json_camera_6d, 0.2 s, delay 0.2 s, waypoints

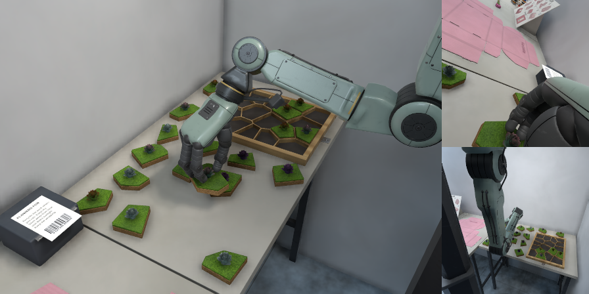R -29 50 901, -2 80 59, -79 35 -50, 26, tips 19 32 148, 31 77 150, 8 77 150, -13 50 72. Base. Camera 671, 2 -80 -59
{"arm": {"position": [-0.029, 0.050, 0.901], "rotation": [0.609, 0.481, -0.630, -0.793, 0.347, -0.501], "gripper": 0.026, "thumb": [0.019, 0.032, 0.148], "index": [0.031, 0.077, 0.150], "middle": [0.008, 0.077, 0.150], "ring": [-0.013, 0.050, 0.072]}, "base": [0.000, 0.000, 0.000]}

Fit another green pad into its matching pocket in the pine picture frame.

{"arm": {"position": [0.009, -0.014, 0.982], "rotation": [0.268, 0.572, -0.775, -0.963, 0.149, -0.223], "gripper": 0.010, "thumb": [0.019, 0.038, 0.147], "index": [0.030, 0.074, 0.149], "middle": [0.008, 0.073, 0.148], "ring": [-0.013, 0.050, 0.071]}, "base": [0.001, 0.000, 0.000]}
